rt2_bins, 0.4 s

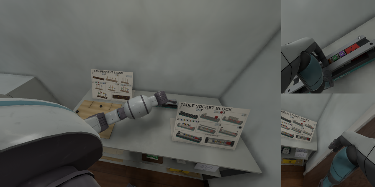R 151 -499 588, 0 0 -100, 100 0 0, 119, tips 21 -14 152, 30 130 154, 6 130 154. L 698 219 57, 11 4 -99, -89 -45 -12, 4, tips 24 -40 133, 27 -72 135, 9 -56 78. Base. Head 34 44. Camera 123 46 731, 59 40 -70, 56 -83 0

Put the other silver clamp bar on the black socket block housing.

0 128 128 128 128 128 128 0 128 128 128 128 128 128 128 128 128 128 128 128 128 128 128 242 127 139 132 126 117 133 128 128 129 128 128 128 128 128
